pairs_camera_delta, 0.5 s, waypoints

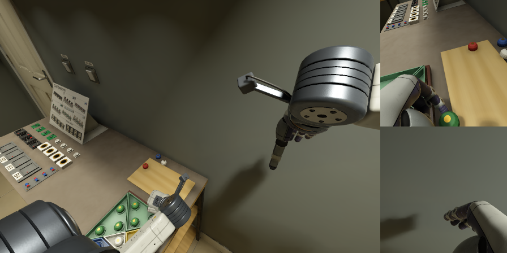R 212 50 392, 0 78 62, 59 -50 64, 96, tips 15 -12 123, 21 106 124, 4 106 125, -13 107 122, -28 104 102. L -104 308 696, 15 51 85, 92 24 -30, 13, tips 15 -28 124, 16 -67 125, 7 -45 63, -10 -43 56, -22 -42 51. Base. Camera 750, 0 -78 -62

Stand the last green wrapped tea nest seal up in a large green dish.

R: position x=+0 y=+0 z=+0 | L: position x=-52 y=+46 z=-31 rotation rx=+0.0 ry=-7.8 rz=-6.0 grip=-13 thumb thumb_x=+0 thumb_y=-6 thumb_z=-1 index index_x=-1 index_y=+6 index_z=-1 middle middle_x=+0 middle_y=+0 middle_z=+0 ring ring_x=+0 ring_y=+0 ring_z=-1 little little_x=+1 little_y=+1 little_z=+0 | base forward=+0 left=+0 turn_left=+0.0
